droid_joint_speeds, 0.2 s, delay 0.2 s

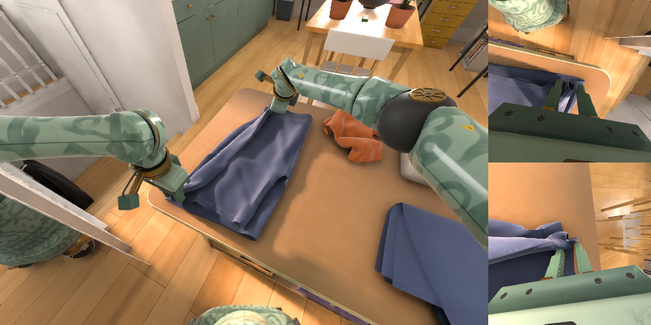R joints 95 7 -101 43 -131 63 -38, 768 -127 32, 55 -7 -83, 77 -34 54, 22. L joints 96 47 -98 126 109 -98 83, 411 174 33, 1 -1 -100, 45 89 0, 28. Torso joints 237. Base. Head 0 53. Camera 185 0 462, 61 0 -80, 0 -100 0

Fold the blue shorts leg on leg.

[0.00, -0.01, 0.00, -0.02, 0.01, 0.00, -0.01, 0.80, 0.00, 0.00, 0.00, 0.00, 0.00, 0.00, 0.00, 0.75, 0.000, 0.000, 0.000, 0.00, 0.00, 0.00]
